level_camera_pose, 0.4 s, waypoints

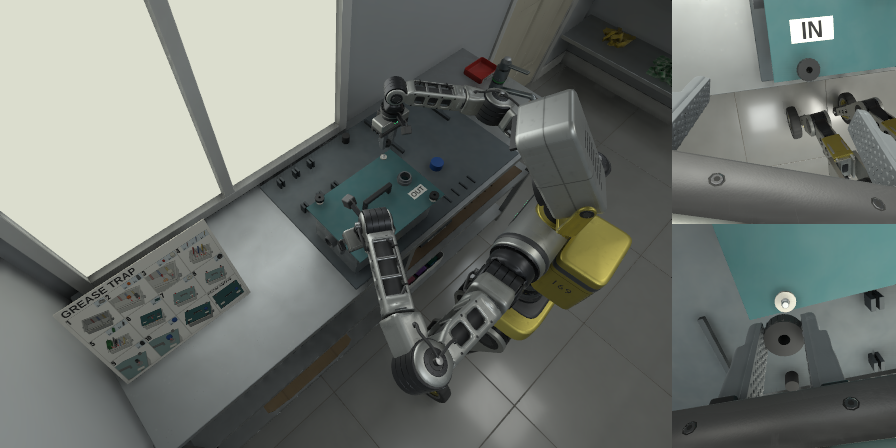R 175 980 890, 0 100 0, -78 0 -63, 28. L 80 911 490, -5 95 31, 93 -7 37, 110. Base. Camera 1219, 1 86 51, 100 -1 0
R544745473500600500422500437028 L520728372495595531593493537110 B500500500

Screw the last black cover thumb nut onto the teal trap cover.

R543745472500600500425500434018 L520728373
